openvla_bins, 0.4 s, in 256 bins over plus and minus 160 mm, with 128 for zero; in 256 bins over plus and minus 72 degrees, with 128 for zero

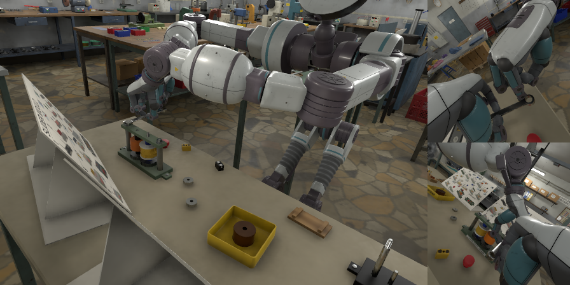R -199 -123 1040, -18 97 16, -31 10 -95, 0, tips 30 55 100, 26 61 154, 8 55 93. L -233 -80 986, -3 88 48, 83 29 -48, 0, tips 26 -43 133, 28 -71 135, 8 -56 78. Base. Camera 514, 7 -88 -47

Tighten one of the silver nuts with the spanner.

148 138 113 127 143 136 0 128 128 128 128 127 128 128 128 128 137 133 120 127 149 139 0 128 128 128 128 128 128 128 128 128 128 128 128
